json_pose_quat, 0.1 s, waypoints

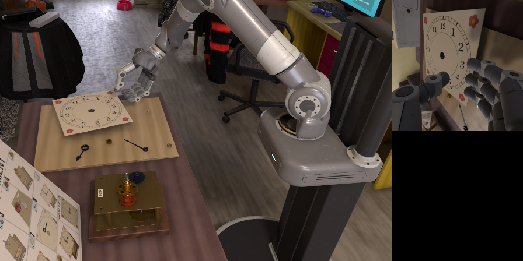R 577 -392 923, 66 22 -72, -67 -26 -70, 28, tips 0 -27 176, 30 25 178, 0 24 178, -30 24 178. Base. Camera 568 834 1640, -18 -79 -59, -98 17 7
{"arm": {"position": [0.577, -0.392, 0.923], "rotation": [0.302, -0.761, 0.530, -0.222], "gripper": 0.028, "thumb": [0.000, -0.027, 0.176], "index": [0.030, 0.025, 0.178], "middle": [0.000, 0.024, 0.178], "ring": [-0.030, 0.024, 0.178]}, "base": [0.000, 0.000, 0.000]}

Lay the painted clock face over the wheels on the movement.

{"arm": {"position": [0.577, -0.397, 0.916], "rotation": [0.305, -0.744, 0.549, -0.228], "gripper": 0.027, "thumb": [0.000, -0.026, 0.176]}}
